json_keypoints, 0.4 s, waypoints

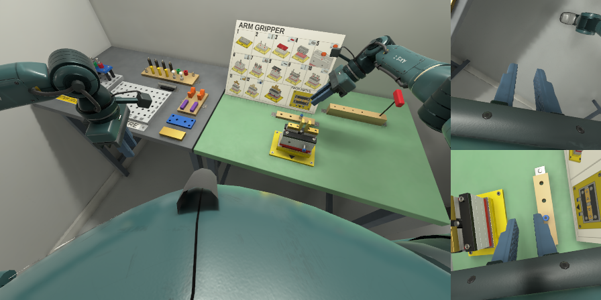R 590 -390 131, 9 54 -84, 92 -37 -14, 22. L 399 211 181, 0 0 -100, -100 -1 0, 24. Base. Head -6 55. Camera 102 -7 559, 57 -6 -82, -11 -99 0
{"right": {"points": [579.0, -454.9, 231.3, 570.6, -382.5, 133.6, 609.4, -398.1, 127.9]}, "left": {"points": [399.0, 210.6, 301.4, 377.0, 210.8, 181.4, 421.1, 211.1, 181.4]}, "base": [0.0, 0.0, 0.000], "head": [-0.108, 0.958]}

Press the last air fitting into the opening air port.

{"right": {"points": [543.9, -454.9, 149.1, 588.5, -379.7, 64.2, 618.4, -409.6, 64.0]}, "left": {"points": [398.7, 210.2, 301.6, 376.7, 210.5, 181.6, 420.8, 210.7, 181.6]}, "head": [-0.108, 0.957]}
